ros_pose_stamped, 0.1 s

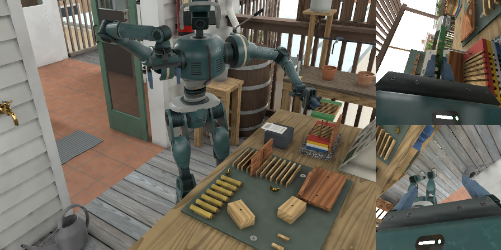R 351 -299 400, 0 0 -100, 0 -100 0, 110. L 486 425 202, 96 -28 0, -1 -1 -100, 15. Base. Camera 1640 -691 920, -82 31 -47, 37 93 -3
right_pose: {position: {x: 0.3507, y: -0.2994, z: 0.4000}, orientation: {x: -1.000, y: 0.000, z: 0.000, w: 0.001}}
right_gripper: {position: 0.1100}
left_pose: {position: {x: 0.4855, y: 0.4250, z: 0.2021}, orientation: {x: -0.430, y: 0.562, z: -0.567, w: 0.421}}
left_gripper: {position: 0.0147}
base: {forward: 0.0000, left: 0.0000, turn_left: 0.000}

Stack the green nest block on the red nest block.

right_pose: {position: {x: 0.3505, y: -0.2996, z: 0.3999}, orientation: {x: -1.000, y: 0.000, z: 0.000, w: 0.000}}
left_pose: {position: {x: 0.4837, y: 0.4270, z: 0.1945}, orientation: {x: -0.428, y: 0.564, z: -0.565, w: 0.423}}
left_gripper: {position: 0.0000}
